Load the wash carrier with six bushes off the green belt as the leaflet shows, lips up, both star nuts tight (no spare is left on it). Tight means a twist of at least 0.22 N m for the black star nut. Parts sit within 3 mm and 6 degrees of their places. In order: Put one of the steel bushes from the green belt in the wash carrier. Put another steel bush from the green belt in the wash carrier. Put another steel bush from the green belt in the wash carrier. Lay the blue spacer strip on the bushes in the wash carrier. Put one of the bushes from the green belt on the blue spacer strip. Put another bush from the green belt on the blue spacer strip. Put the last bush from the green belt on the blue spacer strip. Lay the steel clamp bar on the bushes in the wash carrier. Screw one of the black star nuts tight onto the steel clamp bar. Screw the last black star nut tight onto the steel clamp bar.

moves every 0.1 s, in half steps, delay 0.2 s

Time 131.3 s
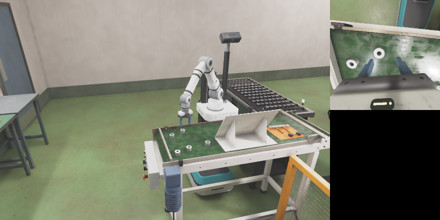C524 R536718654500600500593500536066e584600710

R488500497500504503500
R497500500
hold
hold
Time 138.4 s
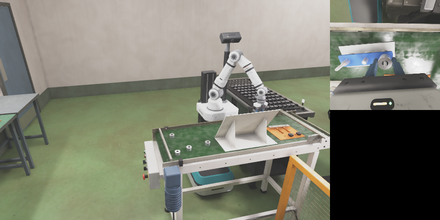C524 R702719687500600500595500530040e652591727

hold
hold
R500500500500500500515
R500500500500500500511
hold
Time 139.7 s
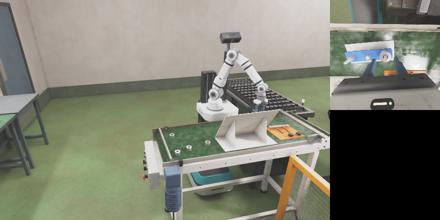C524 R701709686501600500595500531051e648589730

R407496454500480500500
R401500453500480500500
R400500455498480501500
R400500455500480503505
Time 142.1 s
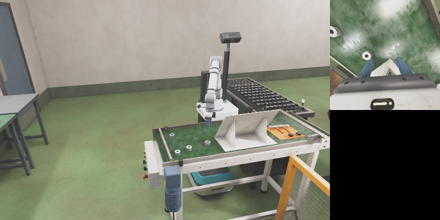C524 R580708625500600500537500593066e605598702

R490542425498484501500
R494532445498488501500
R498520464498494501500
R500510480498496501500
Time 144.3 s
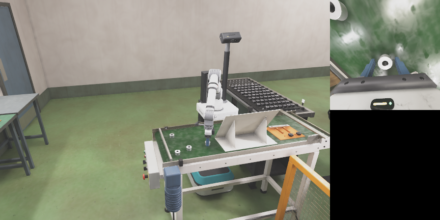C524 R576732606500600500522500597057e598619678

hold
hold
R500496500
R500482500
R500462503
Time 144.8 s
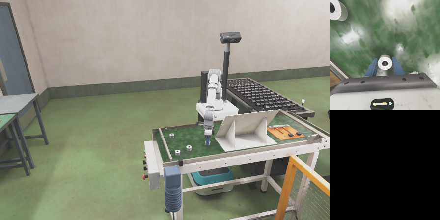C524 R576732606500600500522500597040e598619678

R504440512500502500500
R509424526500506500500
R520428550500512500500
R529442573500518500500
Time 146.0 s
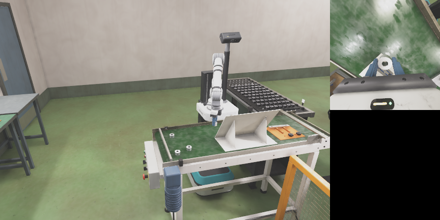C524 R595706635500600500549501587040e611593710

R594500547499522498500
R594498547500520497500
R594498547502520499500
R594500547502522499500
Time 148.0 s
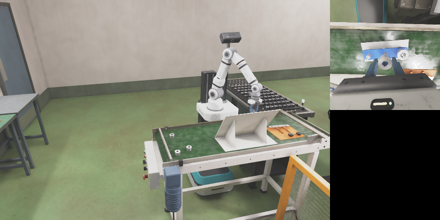C524 R687709682500600500595500531040e640587731

hold
hold
hold
hold
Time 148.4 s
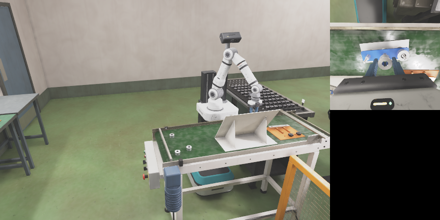C524 R687711682499600500596501530040e641587731

R500510500
R498520501
R498524501
R498524501
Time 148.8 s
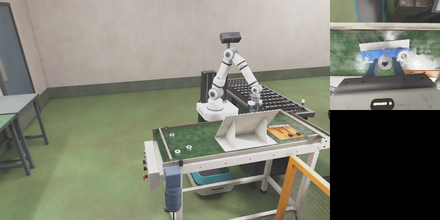C524 R687713682499600500595501530040e642588730

R500526500
R500526500
R500520500
R500512500
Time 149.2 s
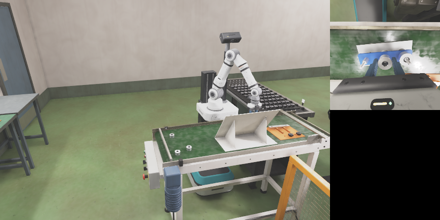C524 R687718682499600500595501530040e645589727

R500504500
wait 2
R500502500500500500514
R500502500499500498511
hold
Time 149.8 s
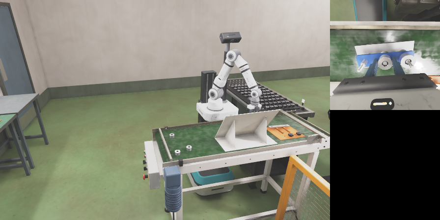C524 R687721682499600500596501530040e646590725

hold
hold
hold
R498490501
R500472500
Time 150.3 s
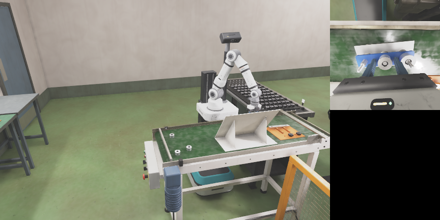C524 R687721682500600500596500530051e646590725

R498450501
R496432501
R476434495500500500508
R445458486
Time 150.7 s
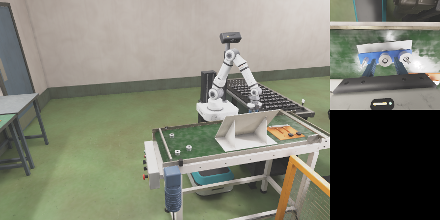C524 R687715682500600500596500530051e643588729

R417482479501500502515
R404494474
R398500473
R395502473
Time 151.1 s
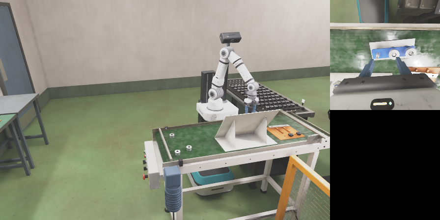C524 R676705680500600500595500530066e633585735

R394502471
R394504471
R395506473
R395508473
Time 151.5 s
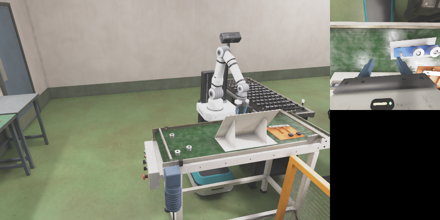C524 R657705675501600500595499530066e626584737

R394510474
R394510474
R394510471
R394510471
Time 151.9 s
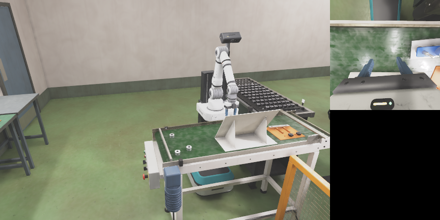C524 R631707668501600500595499530066e622584735

R394510471
R395510473
R395512473
R394512471
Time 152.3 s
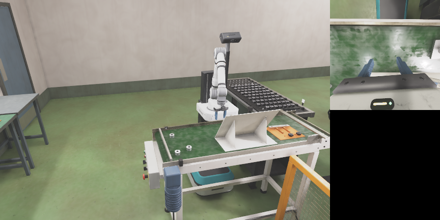C524 R609709662501600500595499530066e617585729

R393510472
R394510474
R395510473
R395510473
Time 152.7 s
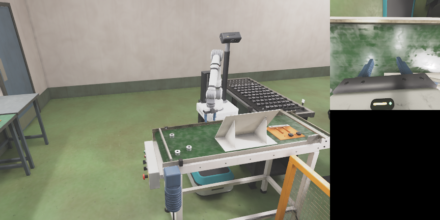C524 R586711656501600500595499530066e609589720

R394510471
R395512473
R395512473
R395510473
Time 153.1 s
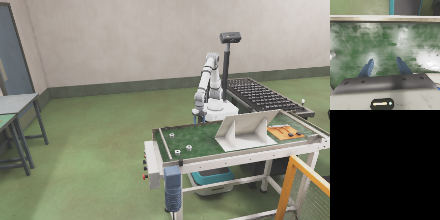C524 R564713651501600500595499530066e598594712

R395510473
R395510473
R397510474
R398510473
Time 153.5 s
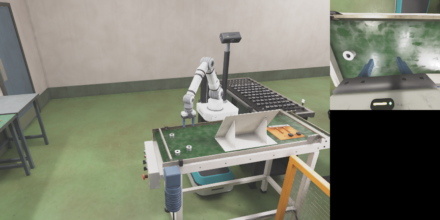C524 R541715645501600500595499530066e585602705

R406508477
R420506479
R441504484
R463504490
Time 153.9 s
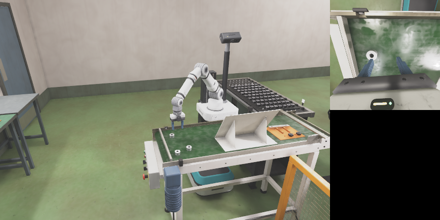C524 R519717639501600500595499530066e573612699

R480502497
R492500499
hold
hold
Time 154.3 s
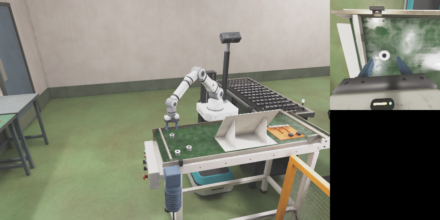C524 R510718637501600500595499530066e567618697

hold
hold
R502516499
R502534499501500502491
R500552497
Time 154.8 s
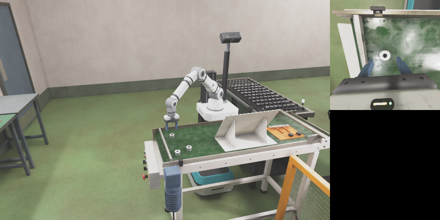C524 R509718637501600500595500530066e567618697

R499556498
R500546500
R500528500
hold
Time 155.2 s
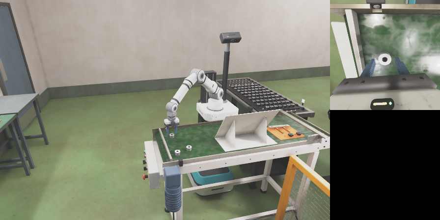C524 R510728636500600501595500530057e565622694

R500502500
hold
hold
R500500500500500500470
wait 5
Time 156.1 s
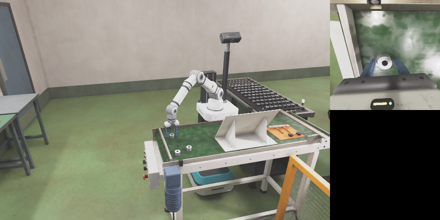C524 R510732636500600500595500530057e564624693

hold
hold
hold
hold
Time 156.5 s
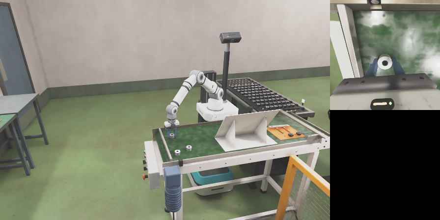C524 R510732636500600500595500530040e564624693

R500488500
R500472500
R510450503
R525434507
R549440513
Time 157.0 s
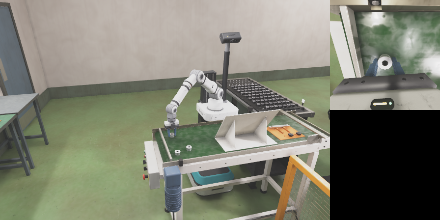C524 R509729636500600500595500530040e565623694

R580464521
R599482524
R606486526
R606486529
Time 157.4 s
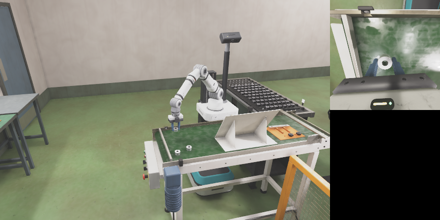C524 R520718639499600500595500530040e574612699

R606488529
R606488526
R606486526
R605486527
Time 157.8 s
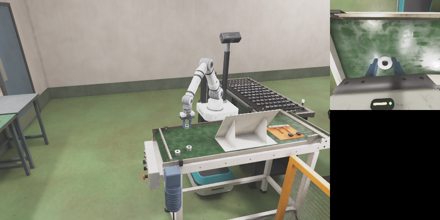C524 R543716645499600500595501530040e587601705

R605488527
R606488526
R606486526
R606486526
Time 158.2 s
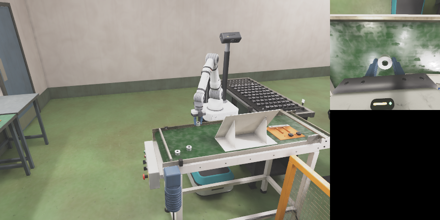C524 R566713651499600500595501530040e600593713

R606488526
R606488526
R606486526
R606486526500500497500
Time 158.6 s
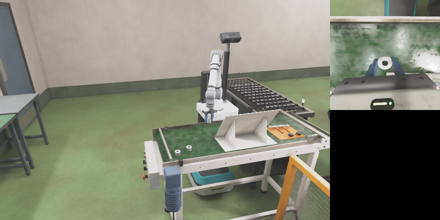C524 R589711657499600500595501530040e611588721

R606486526
R606488526
R606488526
R608488525
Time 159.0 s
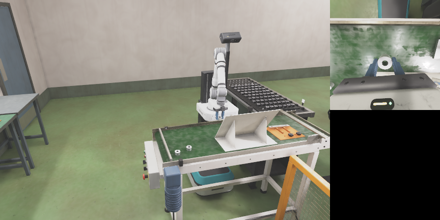C524 R612708662499600500595501530040e618585730

R608488525
R608490525
R608490525
R608490525
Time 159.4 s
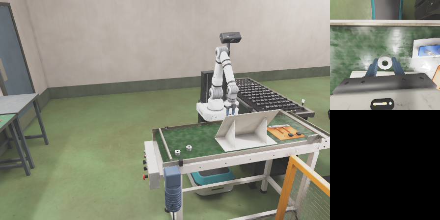C524 R636706668499600500595501530040e623584736

R608490525
R602494524
R591500522
R565506514
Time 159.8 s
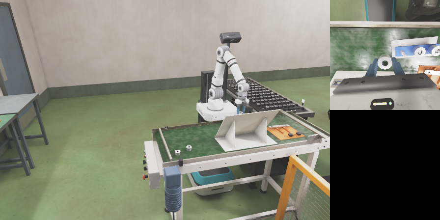C524 R659704674499600500595501530040e628584737

R531514505500500497500
R507514500
hold
R502500499
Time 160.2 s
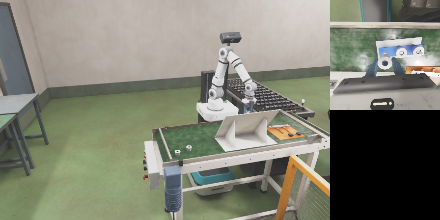C524 R672706678499600500595501530040e633585735

hold
hold
hold
hold
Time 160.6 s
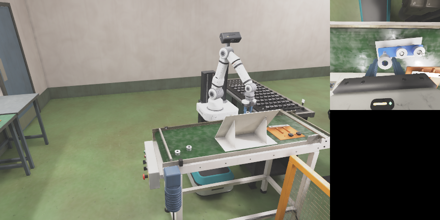C524 R673707677500600500595500530040e633585734

R498514501
R498530501
R497538500
R499540498
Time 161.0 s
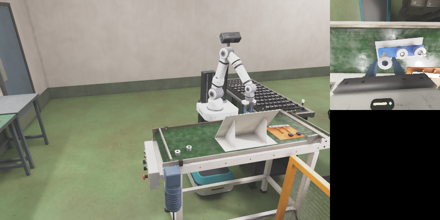C524 R672709678500600500595500530040e633585733

R500538500
R501534502
R498526501
R500516500
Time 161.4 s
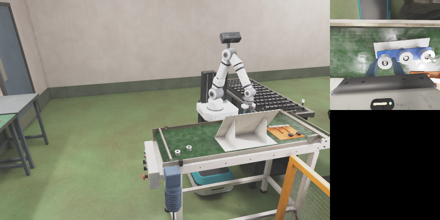C524 R672717677500600501595500530040e637587727

R500508500
hold
hold
R498500501500500500515
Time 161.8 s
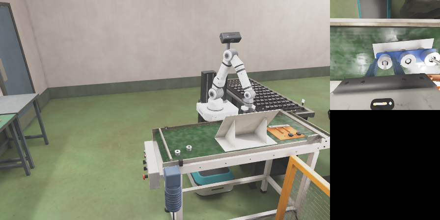C524 R672721677500600500595500530040e640589725

R498500501500500500511
hold
hold
R500500500
hold
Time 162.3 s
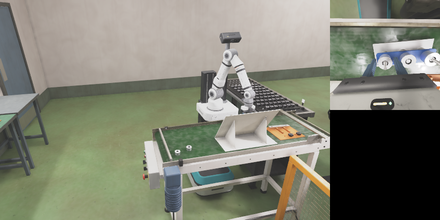C524 R672721678500600500595500530051e639589725

R500490500
R500474500
R502454499
R503432500
R519434496500490500503
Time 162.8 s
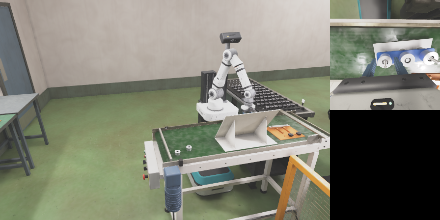C524 R672718678500600500595500530051e638588726

R543456488500472500500
R566480479501458502495
R580494474501452502500
R583500474500448500500
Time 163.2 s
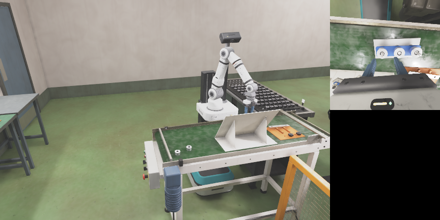C524 R677706676500600500592500539052e635586732

R583502474499446498500
R584504473500448500500
R585506474500448500500
R584512476499448498500
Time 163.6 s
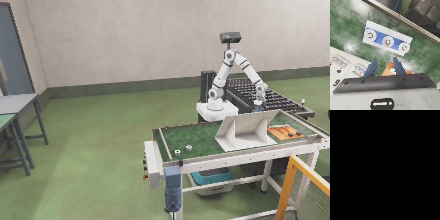C524 R694705671499600500571500571046e645590725

R581516475499448498500
R581520475500448500500
R580526474500448500500
R575528477499450498500
